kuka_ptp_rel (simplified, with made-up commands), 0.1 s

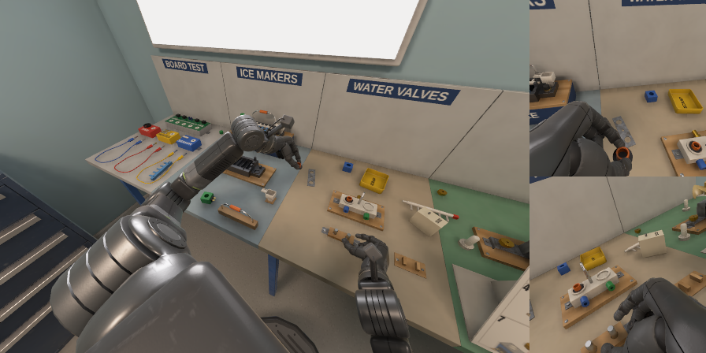R joints 11 9 -46 120 -20 -65 101, 431 47 60, 41 71 -58, 87 -50 0, 18, tips 15 23 124, 15 70 125, 6 43 75, -10 40 66, -22 39 60. L joints 22 52 -2 121 52 -78 64, 481 299 185, 23 -52 -82, -91 -41 1, 4, tips 16 -34 124, 17 -61 126, 6 -45 63, -10 -43 56, -22 -42 50. Torso joints 296. Base. Head 42 42. Camera 70 59 572, 52 50 -69, 67 -74 -2

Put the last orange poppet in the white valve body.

R: PTP_REL {A1 -0.07, A2 0.02, A3 -0.01, A4 -0.13, A5 -0.05, A6 0.15, A7 0.07}
R: GRIP(18.8)
L: PTP_REL {A1 4.24, A2 -3.13, A3 -4.05, A4 -2.63, A5 -0.15, A6 -0.22, A7 -2.21}
L: GRIP(0.0)
SET_torso({t1 0.8})
